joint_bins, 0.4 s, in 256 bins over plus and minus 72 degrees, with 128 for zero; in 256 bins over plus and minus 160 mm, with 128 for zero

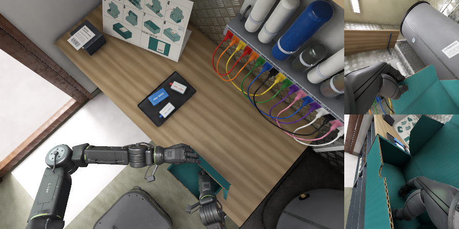R joints 61 31 -83 94 47 -46 24, 535 -21 16, 6 1 -100, 69 72 5, 37, tips 12 16 105, 20 65 106, 6 65 105, -8 33 56, -18 33 50. L joints 38 46 -45 112 41 -10 27, 565 71 246, 54 -66 -53, -47 29 -83, 0, tips 16 -35 103, 20 -48 106, 4 -39 102, -8 -35 47, -18 -35 43. Torso joints 707. Base. Camera 492 118 1059, 16 15 -98, 70 -72 0

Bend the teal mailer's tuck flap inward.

128 128 128 128 128 128 128 121 128 127 128 128 128 128 128 128 128 128 128 128 128 128 128 118 123 128 118 113 157 116 0 131 127 127 128 126 129 128 129 127 128 128 128 128 128 128 128 128 128 128
